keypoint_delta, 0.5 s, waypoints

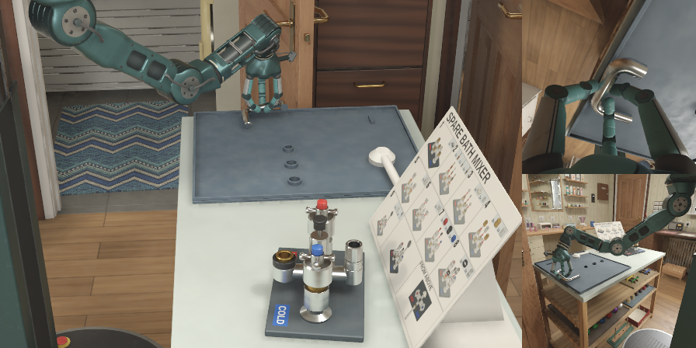R -2 921 2036, 0 100 0, 6 0 -100, 19, tips 0 -26 152, 9 5 152, -14 8 149. Base. Camera 956, 0 48 88, 100 1 0

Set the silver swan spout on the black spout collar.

R501481501500500482498500519t500511496i488492493m506497497
